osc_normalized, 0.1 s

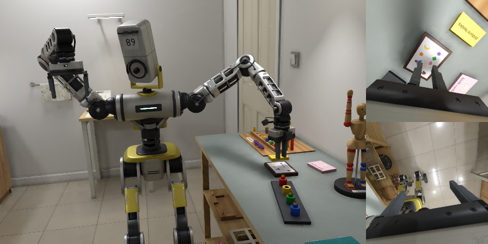R 282 -289 398, 0 0 -100, 0 -100 0, 110. L 282 552 72, 0 0 -100, -32 95 0, 24. Base. Camera 1483 -9 559, -96 11 -24, 13 99 -5

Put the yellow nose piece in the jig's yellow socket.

[0.000, 0.000, 0.000, 0.000, 0.000, 0.000, -1.00, -0.139, 0.059, -0.011, 0.007, 0.000, 0.007, 0.56, 0.000, 0.000, 0.000]
